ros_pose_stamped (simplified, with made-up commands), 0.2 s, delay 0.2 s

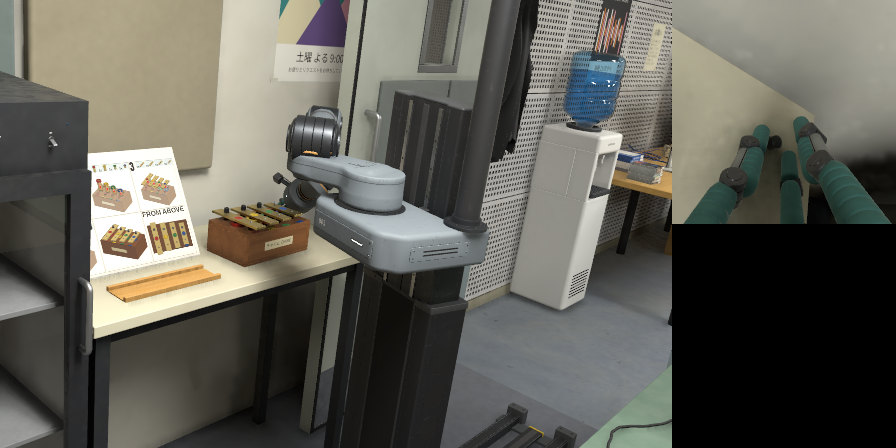R -150 -735 30, -7 -82 -57, -5 -57 82, 30. Base. Camera 944 1162 690, -54 -79 -30, -84 53 12
pose: {position: {x: -0.1495, y: -0.7349, z: 0.0300}, orientation: {x: 0.885, y: -0.038, z: -0.022, w: 0.464}}
gripper: {position: 0.0297}
base: {forward: 0.0000, left: 0.0000, turn_left: 0.000}

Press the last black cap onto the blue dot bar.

pose: {position: {x: -0.1499, y: -0.7400, z: 0.0240}, orientation: {x: 0.885, y: -0.038, z: -0.022, w: 0.464}}
